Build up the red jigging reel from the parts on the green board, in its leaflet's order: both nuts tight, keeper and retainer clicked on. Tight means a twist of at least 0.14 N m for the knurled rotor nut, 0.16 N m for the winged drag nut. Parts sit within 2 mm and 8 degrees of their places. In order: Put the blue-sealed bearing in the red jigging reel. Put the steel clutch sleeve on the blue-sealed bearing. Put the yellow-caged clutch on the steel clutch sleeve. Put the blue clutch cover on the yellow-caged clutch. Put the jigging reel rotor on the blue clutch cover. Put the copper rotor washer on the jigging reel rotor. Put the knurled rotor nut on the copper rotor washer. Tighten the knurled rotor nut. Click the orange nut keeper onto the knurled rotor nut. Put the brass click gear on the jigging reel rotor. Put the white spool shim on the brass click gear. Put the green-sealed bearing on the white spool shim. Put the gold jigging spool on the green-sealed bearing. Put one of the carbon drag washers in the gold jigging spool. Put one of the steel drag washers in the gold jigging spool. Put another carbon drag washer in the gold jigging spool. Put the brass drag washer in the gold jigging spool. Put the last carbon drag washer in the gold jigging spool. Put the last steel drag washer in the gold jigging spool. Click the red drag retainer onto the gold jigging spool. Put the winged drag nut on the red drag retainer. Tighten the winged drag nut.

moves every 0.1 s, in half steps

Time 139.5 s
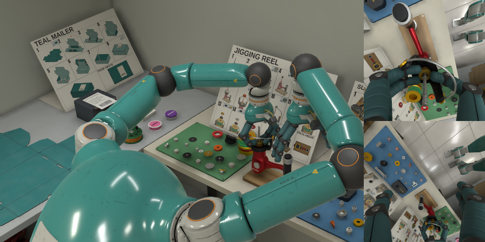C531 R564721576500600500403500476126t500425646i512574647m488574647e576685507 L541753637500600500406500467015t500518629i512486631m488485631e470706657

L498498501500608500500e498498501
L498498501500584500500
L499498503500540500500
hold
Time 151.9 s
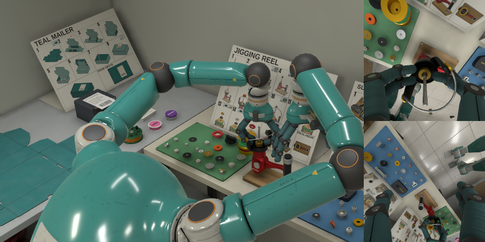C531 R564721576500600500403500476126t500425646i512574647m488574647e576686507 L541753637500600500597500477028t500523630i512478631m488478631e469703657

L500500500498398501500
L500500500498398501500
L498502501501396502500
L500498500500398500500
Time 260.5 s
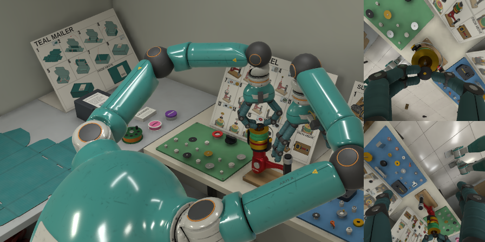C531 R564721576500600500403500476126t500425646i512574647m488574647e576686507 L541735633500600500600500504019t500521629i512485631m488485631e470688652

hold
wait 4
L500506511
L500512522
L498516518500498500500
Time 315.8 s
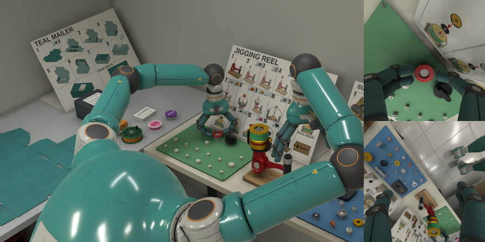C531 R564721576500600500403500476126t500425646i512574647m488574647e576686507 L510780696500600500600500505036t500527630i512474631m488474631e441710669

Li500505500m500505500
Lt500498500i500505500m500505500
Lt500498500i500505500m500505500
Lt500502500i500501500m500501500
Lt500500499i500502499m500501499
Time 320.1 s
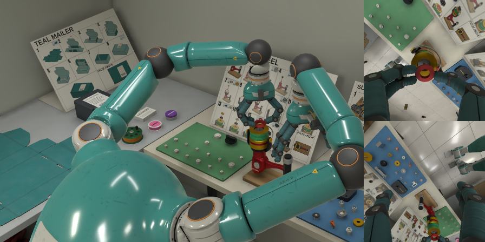C531 R564721576500600500403500476126t500425646i512574647m488574647e576685507 L541734635500600500600500505030t500526630i512479631m488479631e470688652

L497518514
L498514505e497502503
L500512500e498500501
L500512500e498500501
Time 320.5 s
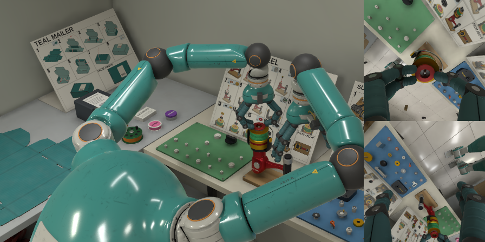C531 R564721576500600500403500476126t500425646i512574647m488574647e576686507 L541738637500600500600500505030t500526630i512479631m488479631e469689653

L500512500
hold
hold
L500502500
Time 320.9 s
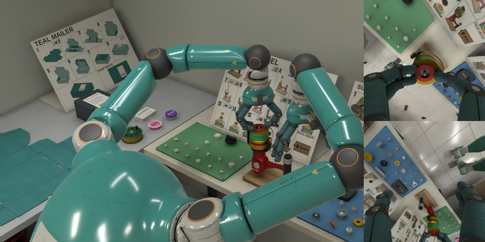C531 R564721576500600500403500476126t500425646i512574647m488574647e576686507 L541739637500600500600500505030t500526630i512479631m488479631e469689654

hold
hold
Li500504499m500506497
Lt500497499i500502500m500503499
Lt500499500i500500499m500500501
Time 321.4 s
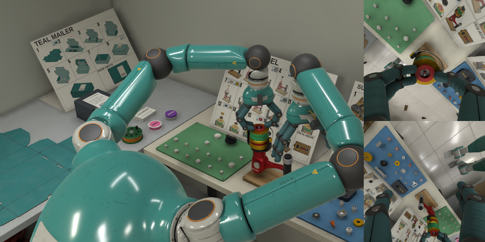C531 R564721576500600500403500476126t500425646i512574647m488574647e576686507 L541739637500600500600500505030t500526630i512479631m488479631e469689654

Lt500502500i500498500m500498500
Lt500503500i500497500m500497500
Lt500505500i500495500m500495499
Lt500505500i500493500m500493500
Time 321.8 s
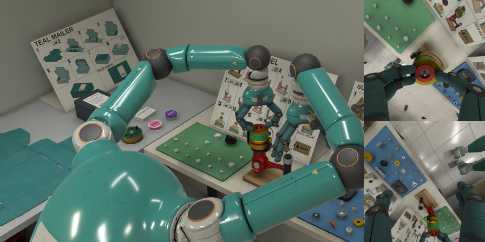C531 R564721576500600500403500476126t500425646i512574647m488574647e576686507 L541739637500600500600500505035t500528630i512476631m488476631e469689654

Lt500503500
Lt500501500
hold
hold
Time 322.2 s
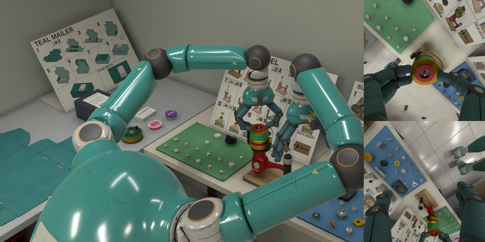C531 R564721576500600500403500476126t500425646i512574647m488574647e576686507 L541739637500600500600500505043t500531630i512471631m488471631e469689654

L500484500t500505505i500490509m500490509
L504470500t500509511i500488512m500488512
L520474501t500509510m500491509
L534486500t500505506i500497504
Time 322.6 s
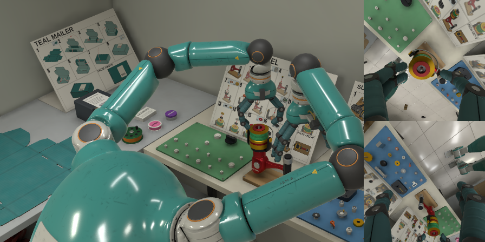C531 R564721576500600500403500476126t500425646i512574647m488574647e576686507 L543735637500600500600500505064t500540640i512459642m488459642e470688652

L543494500t500503503
L543500500t500501501
L530504501t500500499
L518506502t500500499
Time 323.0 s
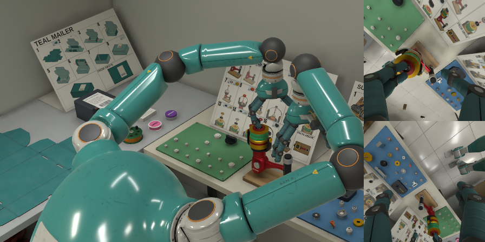C531 R564721576500600500403500476126t500425646i512574647m488574647e576686507 L551735637499600500600501505066t500542642i512459643m488459642e478689646

L507508502
L503512501
L500512500
L500518500
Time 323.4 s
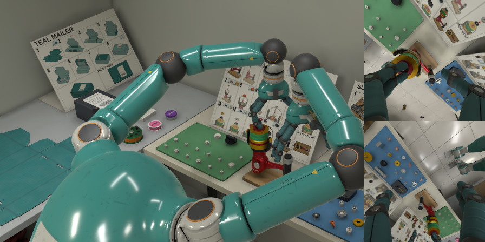C531 R564721576500600500403500476126t500425646i512574647m488574647e576686507 L552735637500600500600500505065t500542642i512460642m488459642e479689646

L500522500
L501526502
hold
Li500498502m500498502
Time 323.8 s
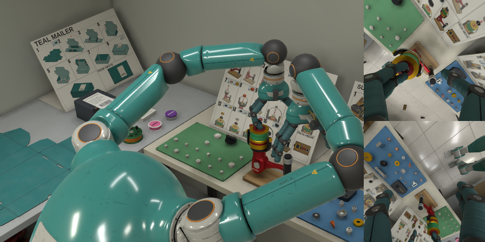C531 R564721576500600500403500476126t500425646i512574647m488574647e576686507 L551736637499600500600501505064t500542642i512461641m488460641e479690645

hold
Li500497502
hold
Li500497503m500497503
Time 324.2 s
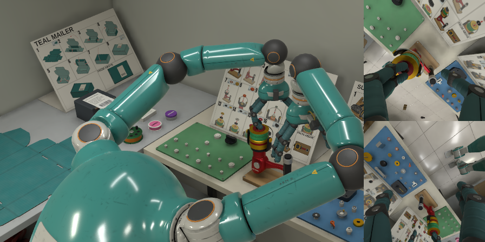C531 R564721576500600500403500476126t500425646i512574647m488574647e576686507 L551736637498600500600502505065t500542642i512460641m488460641e479690645

L501522502t500498497i500503495m500503495
L501512502t500492492i500511489m500512489
L503496501t500488489i500512490
L501472502500496496500i500511494m500511494
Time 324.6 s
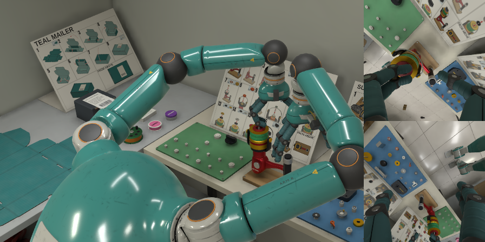C531 R564721577500600500403500476126t500425646i512574647m488574647e576686507 L552736637499600500600501505044t500532632i512471632m488471632e479690645

L497460503501490497500t500495495i500509498m500509498
L487462522499482498500t500498498i500506499m500506499
L475476542499478498500t500497500i500505500m500505500
L464510557500476500500t500494500i500505500m500505500
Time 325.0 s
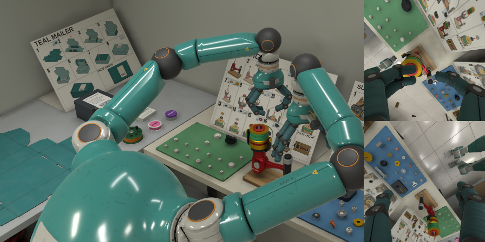C531 R564721576500600500403500476126t500425646i512574647m488574647e576686507 L548729643500600500598499519032t500527629i512479631m488478631e476686647

L458546563500476500500t500494500
L458562568500476500500
L458564568500476500500t500496500
L459564565500476500500
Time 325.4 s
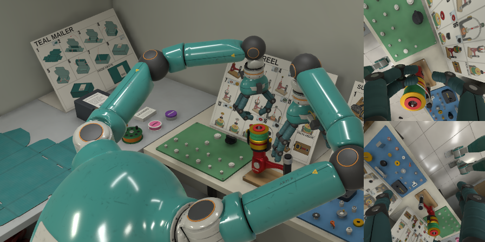C531 R564721576500600500403500476126t500425646i512574647m488574647e576686507 L538742658500600500593500537022t500521629i512482631m488482631e465692657

L459564565500476500500t500501500i500501500m500501500
L459562565500476500500t500499499i500503499m500502499e457524527
L459562567498476501500i500501500m500501500e464522523
L458562568500476500500t500498500i500499500m500499500
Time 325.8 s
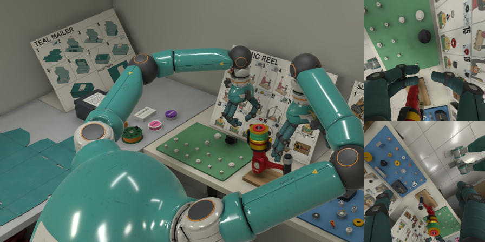C531 R564721576500600500403500476126t500425646i512574647m488574647e576686507 L529756673500600500585500553020t500520629i512483630m488483630e456698663

L459562565500476500500
L462560558500476500500m500499500
L469554548500476500500
L482544531500476500500
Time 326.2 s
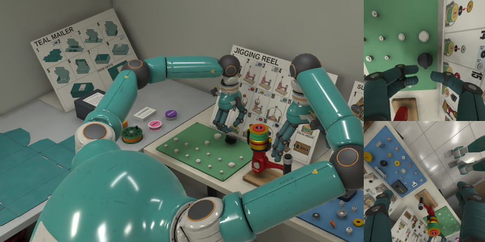C531 R564721576500600500403500476126t500425646i512574647m488574647e576686507 L522768684500600500575500566021t500520629i512482631m488482630e450704666

L491534514500478500500
L498520505
L499506503502496499500
L500500500
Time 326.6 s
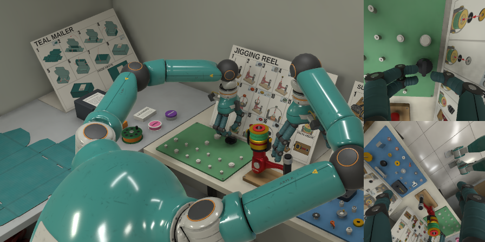C531 R564721576500600500403500476126t500425646i512574647m488574647e576686507 L521772686500600500567500574021t500520629i512482631m488482630e449706667

L500500500500500500500
L502500499
hold
hold
hold
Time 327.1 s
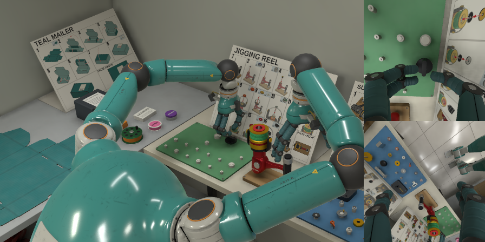C531 R564721576500600500403500476126t500425646i512574647m488574647e576686507 L521772686500600500568500574021t500520629i512482631m488482630e449706667

L499516498
L499532498
L499534498
L499528498
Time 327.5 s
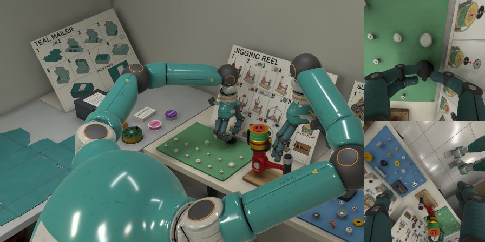C531 R564721576500600500403500476126t500425646i512574647m488574647e576686507 L521777685500600500568500574021t500520629i512482631m488482630e449708667

hold
L500504500
hold
hold
Lt500496500i500504500m500504500
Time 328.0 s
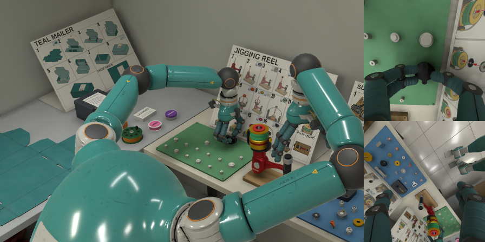C531 R564721576500600500403500476126t500425646i512574647m488574647e576686507 L521779685500600500568500574020t500519629i512482631m488482630e449709667

Lt500495500i500505500m500505500
Li500505500m500505500
Lt500497500i500505500m500505500
Lt500497500i500505500m500505500
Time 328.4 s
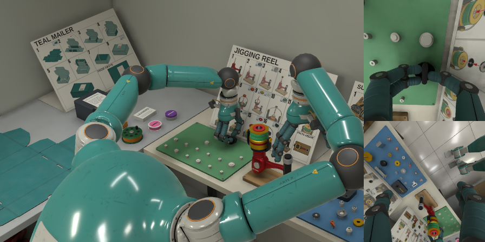C531 R564721576500600500403500476126t500425646i512574647m488574647e576686507 L521779685500600500568500574009t500514629i512488631m488488631e449709667

Lt500497500i500505500m500505500
Lt500501500i500501500m500501500
Lt500498498i500502498m500502498
L500502500t500494496i500505497m500505497
Lt500491494i500507496m500507496
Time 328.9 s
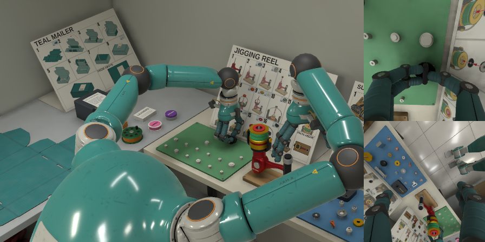C531 R564721576500600500403500476126t500425646i512574647m488574647e576686507 L521779685500600500568500574006t500514629i512490630m488490630e449709667

Lt500492495
Lt500491496i500507497m500507497
hold
hold
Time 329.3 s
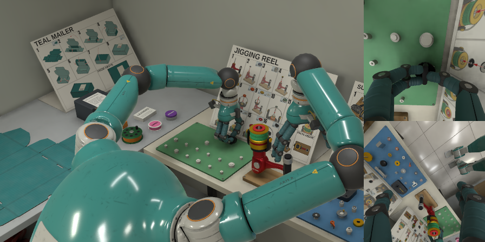C531 R564721576500600500403500476126t500425646i512574647m488574647e576686507 L521779685500600500568500574005t500513629i512490630m488491630e449709667

hold
L500492500
L500482500
L502470499
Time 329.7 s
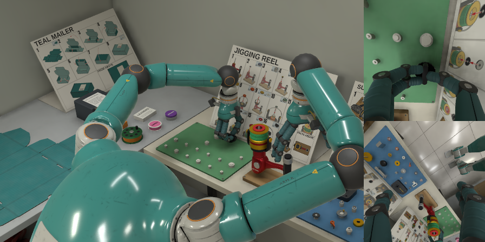C531 R564721576500600500403500476126t500425646i512574647m488574647e576686507 L521777685500600500568500574005t500512629i512490630m488490630e449708667

L502458495
L507440484
L511428472
L518424457e511460489
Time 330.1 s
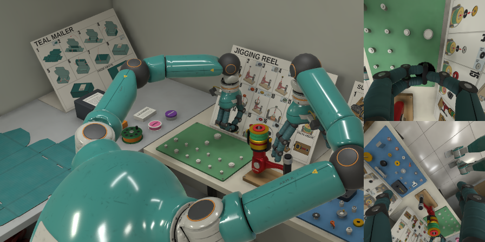C531 R564721576500600500403500476126t500425646i512574647m488574647e576686507 L522765682500600500568500574005t500512629i512490630m488490630e449703666

L523428442e520456486
L526432434e522466485
L528434429e528468483
L528434429
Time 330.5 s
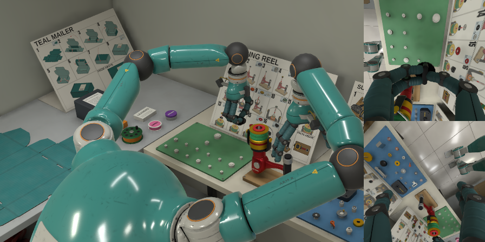C531 R564721576500600500403500476126t500425646i512574647m488574647e576686507 L528750668500600500568500574005t500512629i512490630m488490630e453694663

L528432429
L526436430
L527434432
L529434431
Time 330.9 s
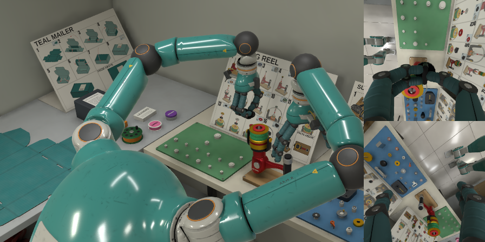C531 R564721576500600500403500476126t500425646i512574647m488574647e576686507 L535733651500600500568500574005t500512629i512490630m488490630e460687658

L527438432
L526460434
L523486442
L514514465
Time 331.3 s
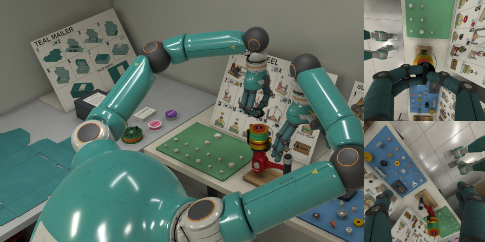C531 R564721576500600500403500476126t500425646i512574647m488574647e576685507 L540726637500600500568500574005t500512629i512490630m488490630e468683651

L506526487
L501522497i500508496m500508496
hold
hold
hold
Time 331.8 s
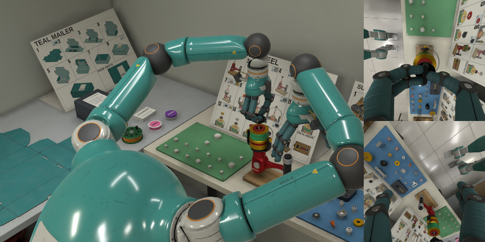C531 R564721576500600500403500476126t500425646i512574647m488574647e576685507 L541730636500600500568500574005t500512629i512490630m488491630e469684651

hold
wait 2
L500510500
L499522498
L500522500
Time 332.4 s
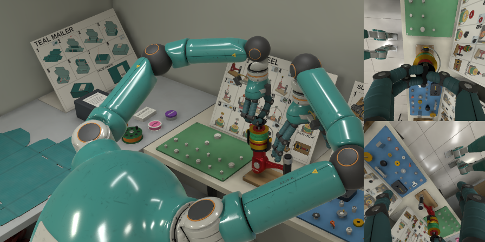C531 R564721576500600500403500476126t500425646i512574647m488574647e576685507 L541733636500600500568500574005t500512629i512490630m488491630e469685652

L500516500
L500514500
L500512500
hold
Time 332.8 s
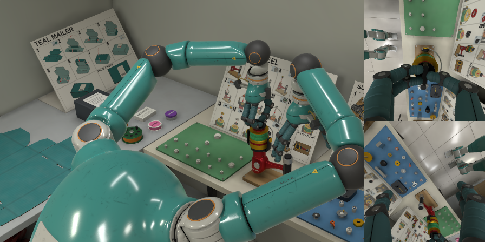C531 R564721576500600500403500476126t500425646i512574647m488574647e576685507 L541735636500600500568500574005t500512629i512491630m488491630e468687653

hold
L500502500501544502500
L500502500501588502500e504508500
L500502500500604500500
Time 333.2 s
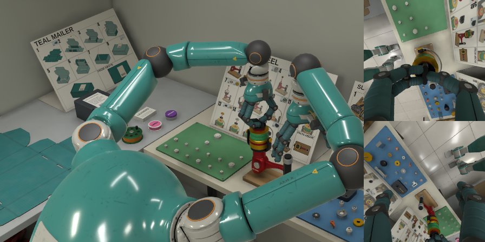C531 R564721576500600500403500476126t500425646i512574647m488574647e576685507 L541735636499600500592500540005t500512629i512490630m488491630e469688653

L500502500500598500500
L499502498500562500500
L501502497500522500500
hold
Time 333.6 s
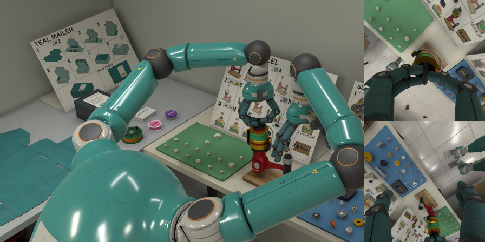C531 R564721577500600500403500476126t500425646i512574647m488574647e576685507 L541735637500600500600500503005t500512629i512490630m488491630e469689653

hold
Lt500494497i500506497m500506497
Lt500498499i500502499m500502499
Lt500501500i500499500m500499500
Lt500502500i500498500m500498500
Lt500503500i500497500m500497500
Lt500504500i500496500m500496500
Lt500511501i500487500m500487500
